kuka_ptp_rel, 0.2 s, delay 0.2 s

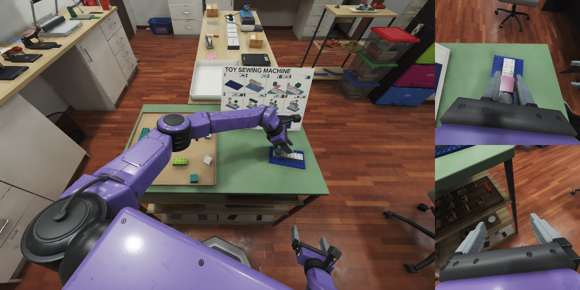R joints 130 135 -15 131 147 -43 -90, 336 -260 719, 82 0 -57, 0 -100 0, 94. L joints 77 9 88 56 98 53 -62, 619 -99 855, 12 -67 -73, -99 -17 -1, 31. Torso joints 726. Base. Head 23 54. Camera 118 28 1433, 54 23 -81, 39 -92 0

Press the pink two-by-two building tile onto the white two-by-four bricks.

L: PTP_REL {A1 -0.47, A2 0.12, A3 -0.20, A4 0.34, A5 -0.28, A6 -0.83, A7 0.71}
L: GRIP(20.7)
